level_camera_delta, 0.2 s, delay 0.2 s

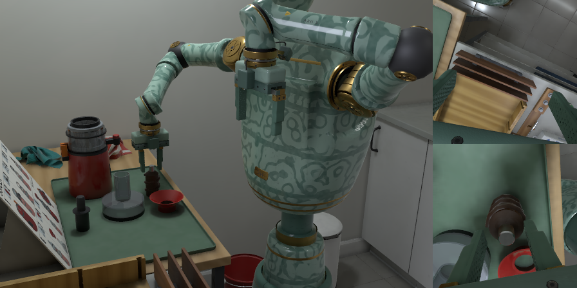R -207 671 1603, 0 100 -1, 92 0 39, 45. L 89 341 1065, 0 100 0, 55 0 -84, 110. Base. Camera 775, 0 35 94, 100 -1 0

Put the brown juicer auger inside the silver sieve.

R500500500500500500461 L500500500 B500500500
